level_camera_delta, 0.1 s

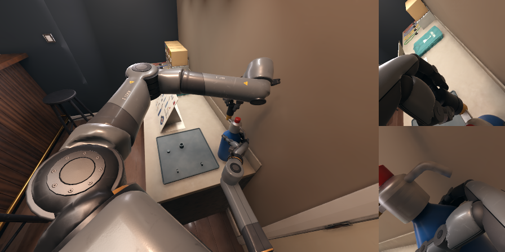R 235 511 444, -21 20 96, 98 -1 21, 80, tips 28 -7 124, 27 85 125, 6 94 125, -17 93 121. L 205 349 499, 0 100 0, 27 0 -96, 27, tips 16 -23 123, 25 -66 124, 6 -68 123, -13 -40 65. Base. Head 36 44. Camera 688, 0 70 72, 100 0 0

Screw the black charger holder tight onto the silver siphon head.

R503516501497500501485t492541501i498473496m500485499r501493501 L501502504499500501483t502477494i499509498m500508498r500500497 E500500
